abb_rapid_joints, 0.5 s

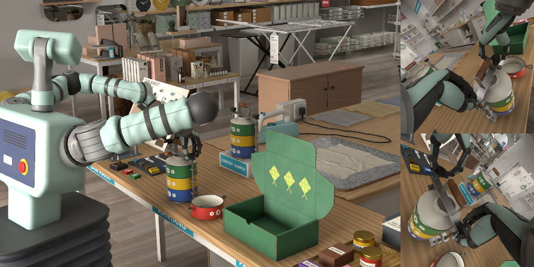R joints 105 75 -95 125 -136 67 -123, 497 -173 183, 0 1 -100, 98 18 0, 30, tips 13 18 104, 18 60 105, 3 61 106. L joints 102 45 -82 94 105 -52 50, 527 -37 206, -17 -19 -97, -74 67 0, 18, tips 14 -23 105, 18 -53 105, 4 -54 105. Torso joints 221. Base. Camera -775 -1477 812, 68 67 -29, 69 -72 -4
T_ROB_R: MoveAbsJ [105.3,75.1,-95.1,125.0,-136.5,66.8,-123.3], vmax, fine, tool0;
T_ROB_R: g_MoveTo 30.2;
T_ROB_R: Set_thumb [12.9,18.1,104.2];
T_ROB_R: Set_index [17.9,60.5,105.0];
T_ROB_R: Set_middle [3.2,61.3,105.7];
T_ROB_L: MoveAbsJ [101.8,45.2,-82.1,94.2,105.3,-51.8,49.8], vmax, fine, tool0;
T_ROB_L: g_MoveTo 17.8;
T_ROB_L: Set_thumb [13.9,-23.0,104.7];
T_ROB_L: Set_index [17.6,-52.7,105.1];
T_ROB_L: Set_middle [4.3,-54.0,104.6];
Set_torso [220.8];
Set_base [0.0,0.0,0.0];

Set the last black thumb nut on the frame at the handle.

T_ROB_R: g_MoveTo 30.5;
T_ROB_R: Set_thumb [13.0,17.9,104.3];
T_ROB_R: Set_index [17.9,59.8,105.0];
T_ROB_R: Set_middle [3.2,62.0,105.6];
T_ROB_L: MoveAbsJ [101.4,45.5,-82.1,94.4,104.5,-51.2,49.6], vmax, fine, tool0;
T_ROB_L: g_MoveTo 3.3;
T_ROB_L: Set_thumb [15.8,-38.0,100.6];
T_ROB_L: Set_index [17.6,-44.5,102.8];
T_ROB_L: Set_middle [4.5,-48.7,102.9];
Set_base [0.1,0.0,0.0];
